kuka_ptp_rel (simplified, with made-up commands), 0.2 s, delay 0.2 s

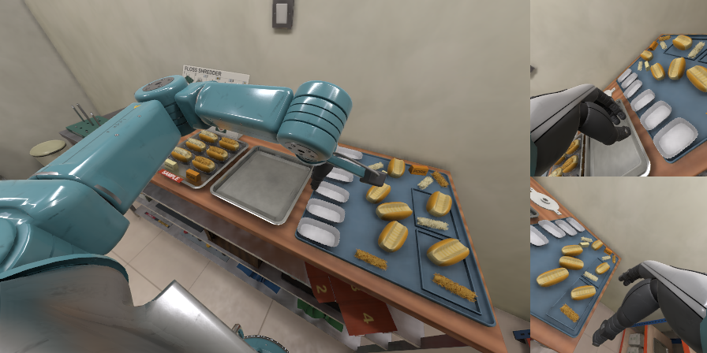R joints 76 57 -31 122 67 -106 45, 482 -299 271, 0 0 -100, 100 0 0, 96, tips 15 -12 123, 21 106 124, 4 106 125. L joints 103 31 -80 127 59 -104 93, 463 90 208, 5 1 -100, -100 -8 -5, 15, tips 15 -32 124, 21 -62 125, 4 -62 125. Torso joints 256. Base. Head 32 44. Camera 158 43 495, 61 38 -69, 52 -85 0

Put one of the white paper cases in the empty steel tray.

R: PTP_REL {A1 -0.13, A2 0.04, A3 0.00, A4 0.08, A5 -0.04, A6 0.07, A7 0.04}
L: PTP_REL {A1 -4.07, A2 -2.43, A3 -5.21, A4 1.46, A5 -6.67, A6 -1.09, A7 5.55}
